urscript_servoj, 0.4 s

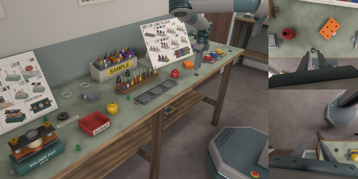R joints 98 97 -117 128 -103 76 -141, 339 -520 126, 0 0 -100, 12 99 0, 62. L joints 90 43 -125 130 65 -64 -79, 420 216 53, 0 1 -100, 14 -99 -1, 34. Torso joints 778. Base. Camera -172 1404 651, 60 -62 -52, -72 -70 0
servoj([1.7188, 1.7009, -2.0454, 2.2370, -1.7904, 1.3244, -2.4551]) # right
rq_move(131) # right
servoj([1.5659, 0.7541, -2.1817, 2.2692, 1.1359, -1.1217, -1.3788]) # left
rq_move(188) # left
set_torso([0.778])
set_base([0.000, 0.000, 0.0000])

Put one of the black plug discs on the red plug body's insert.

servoj([1.7201, 1.7024, -2.0434, 2.2383, -1.7887, 1.3277, -2.4557]) # right
servoj([1.5030, 0.7268, -2.2046, 2.2250, 1.0666, -1.0910, -1.3558]) # left
set_torso([0.777])
set_base([0.000, 0.000, -0.0001])
